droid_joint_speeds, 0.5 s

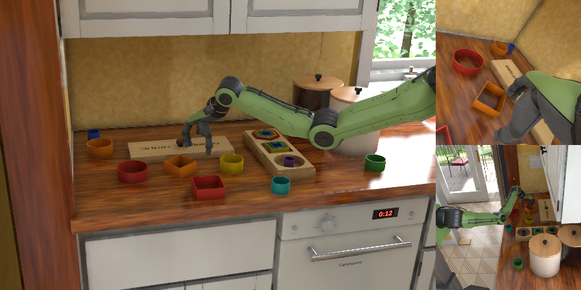R joints 49 28 61 -81 31, 660 -473 89, 0 0 -100, 68 -74 0, 70, tips 15 4 124, 24 89 125, 7 89 126, -10 40 66. Torso joints 750. Base. Camera 720 963 710, -8 -92 -39, -100 7 2

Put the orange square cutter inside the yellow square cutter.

[-0.01, 0.00, 0.02, -0.01, 0.00, 0.28, 0.000, 0.000, 0.000, 0.000, 0.000, 0.000, 0.000, 0.000, 0.000, 0.000, 0.000, 0.000, 0.000, 0.139, -0.001, -0.042]
